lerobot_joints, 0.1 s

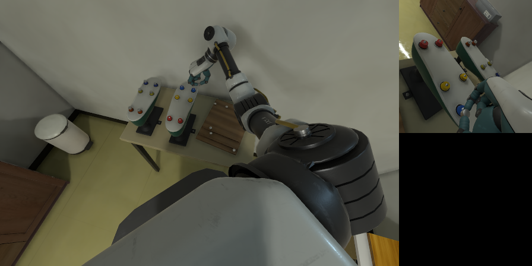R joints 36 28 72 60 -99 -68, 526 -346 222, 0 0 -100, 36 93 0, 3, tips 18 34 106, 18 59 108, 7 45 63, -10 42 56, -22 42 51. Torso joints 441. Base. Head -33 61. Camera 47 -41 785, 40 -26 -88, -54 -84 0
{"j1.pos": 36.4, "j2.pos": 27.9, "j3.pos": 72.0, "j4.pos": 59.9, "j5.pos": -98.7, "j6.pos": -68.5, "grip.pos": 3, "thumb_x.pos": 17.6, "thumb_y.pos": 33.9, "thumb_z.pos": 105.7, "index_x.pos": 18.5, "index_y.pos": 58.6, "index_z.pos": 107.6, "middle_x.pos": 6.8, "middle_y.pos": 44.8, "middle_z.pos": 62.9, "ring_x.pos": -9.8, "ring_y.pos": 42.4, "ring_z.pos": 55.9, "little_x.pos": -22.1, "little_y.pos": 41.9, "little_z.pos": 50.8, "t1.pos": 440.9, "forward.pos": 0.0, "left.pos": 0.0, "turn_left.pos": 0.0, "pan.pos": -33.0, "tilt.pos": 61.1}

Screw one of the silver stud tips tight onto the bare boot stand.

{"j1.pos": 41.0, "j2.pos": 23.6, "j3.pos": 64.5, "j4.pos": 55.4, "j5.pos": -99.2, "j6.pos": -74.0, "grip.pos": 0, "thumb_x.pos": 17.8, "thumb_y.pos": 38.6, "thumb_z.pos": 103.2, "index_x.pos": 19.5, "index_y.pos": 52.7, "index_z.pos": 104.9, "middle_x.pos": 6.8, "middle_y.pos": 44.8, "middle_z.pos": 62.8, "ring_x.pos": -9.9, "ring_y.pos": 42.5, "ring_z.pos": 55.8, "little_x.pos": -21.4, "little_y.pos": 41.0, "little_z.pos": 51.4, "t1.pos": 440.9, "forward.pos": 0.1, "left.pos": 0.0, "turn_left.pos": 0.0, "pan.pos": -33.0, "tilt.pos": 61.1}
